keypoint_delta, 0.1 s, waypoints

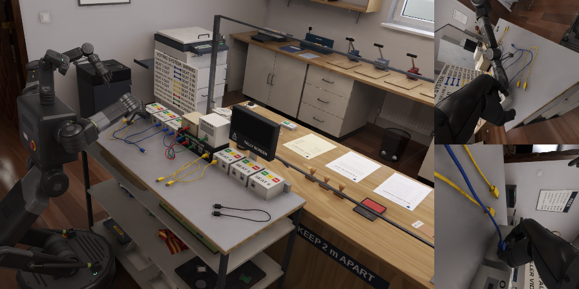R -350 1033 2128, 51 64 58, -72 -5 69, 6, tips 20 30 124, 16 57 125, 6 45 63, -10 43 56, -22 41 51. L -598 867 2174, 26 94 23, -67 0 74, 20, tips 15 -22 124, 15 -71 126, 7 -43 74, -10 -40 66, -21 -39 59. Base. Camera 1941, 4 49 87, 100 -9 0

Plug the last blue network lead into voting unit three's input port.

R496500496504502493498503499t499501500i499504500m500500500r501499501l501500500 L501501500497499504503499498t500500500i500499500m500500500r500500500l500500499 B500500500
